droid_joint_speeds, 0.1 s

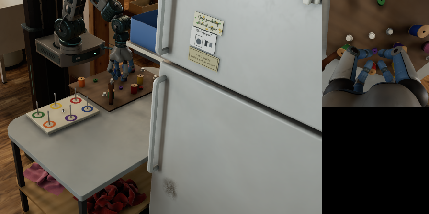R joints 27 -39 9 120 0 51 -62, 524 -10 79, 0 0 -100, 28 96 0, 26, tips 0 -23 157, 23 0 157, 0 22 157, -22 0 157. Torso joints 529. Camera 1808 -1103 988, -57 62 -54, 70 71 7

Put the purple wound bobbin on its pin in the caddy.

[0.00, 0.00, 0.00, 0.00, 0.00, 0.00, 0.00, 0.82, 0.000, 0.000, 0.000, 0.000, 0.000, 0.000, 0.000, 0.000, 0.000, 0.000, 0.000, 0.000, 0.000]
